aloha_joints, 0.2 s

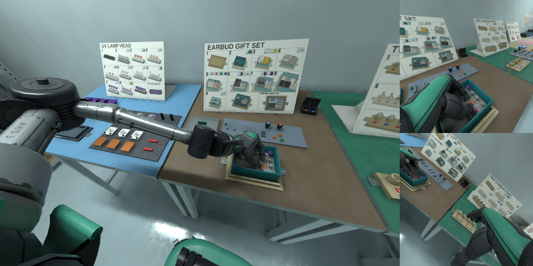R joints 92 135 -57 132 120 -68 -10, 302 -422 235, 0 0 -100, 98 21 0, 96, tips 15 -12 123, 21 106 124, 4 106 125, -13 107 122, -28 104 102. L joints 102 50 -110 131 27 -36 112, 435 -36 55, -6 -61 -79, -97 23 -10, 3, tips 15 -34 124, 15 -60 126, 6 -44 74, -10 -40 66, -21 -39 60. Torso joints 179. Base. Camera 171 32 423, 62 30 -72, 36 -93 -8
[1.786, 0.869, -1.922, 2.280, 0.467, -0.625, 1.956, 0.03, 0.015, -0.034, 0.124, 0.015, -0.060, 0.126, 0.006, -0.044, 0.074, -0.010, -0.040, 0.066, -0.021, -0.039, 0.060, 1.609, 2.350, -0.990, 2.310, 2.087, -1.181, -0.177, 1.00, 0.015, -0.012, 0.123, 0.021, 0.106, 0.124, 0.004, 0.106, 0.125, -0.013, 0.107, 0.122, -0.028, 0.104, 0.102, 0.179, 0.000, 0.000, 0.000]

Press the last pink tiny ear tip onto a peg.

[1.768, 0.866, -1.921, 2.273, 0.448, -0.624, 1.960, 0.04, 0.015, -0.033, 0.124, 0.015, -0.061, 0.126, 0.006, -0.044, 0.074, -0.010, -0.040, 0.066, -0.021, -0.039, 0.060, 1.610, 2.350, -0.991, 2.310, 2.087, -1.181, -0.177, 1.00, 0.015, -0.012, 0.123, 0.021, 0.106, 0.124, 0.004, 0.106, 0.125, -0.013, 0.107, 0.122, -0.028, 0.104, 0.102, 0.179, 0.000, 0.000, 0.000]
